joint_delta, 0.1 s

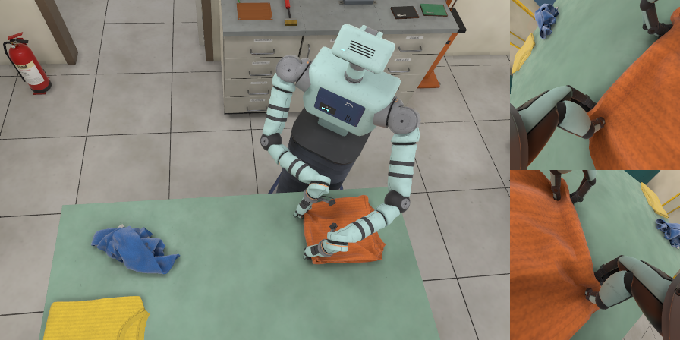R joints 45 1 -57 85 61 -130 139, 389 66 833, -25 11 -96, 88 -39 -28, 6, tips 14 33 101, 18 50 103, 4 54 103. L joints 47 33 -39 72 84 -85 1, 535 181 835, -16 23 -96, -56 78 28, 4, tips 14 -34 101, 17 -50 104, 3 -52 104. Torso joints 299. Base. Camera 1073 112 2289, -45 -20 -87, -49 87 6

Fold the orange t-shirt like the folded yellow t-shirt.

R499499504497506504495494t504526486i499482492m500492497 L502500495495499493503496t503476488i499519492m501509497 B500500500
